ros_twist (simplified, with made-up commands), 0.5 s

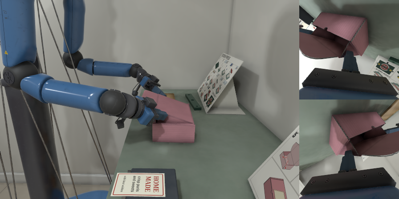R 460 -125 110, 64 63 -43, -49 77 40, 0. L 459 118 109, 64 -64 -43, 50 77 -40, 0. Base. Camera 464 -836 401, -7 95 -31, 100 7 -1

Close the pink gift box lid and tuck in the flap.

right_twist: {linear: {x: -0.056, y: -0.018, z: 0.060}, angular: {x: -0.41, y: 0.14, z: -0.40}}
right_gripper: {position: 0.001}
left_twist: {linear: {x: 0.057, y: 0.062, z: 0.040}, angular: {x: 0.31, y: -0.01, z: -0.40}}
left_gripper: {position: 0.000}
cmd_vel: {linear: {x: 0.000, y: 0.000}, angular: {z: 0.000}}
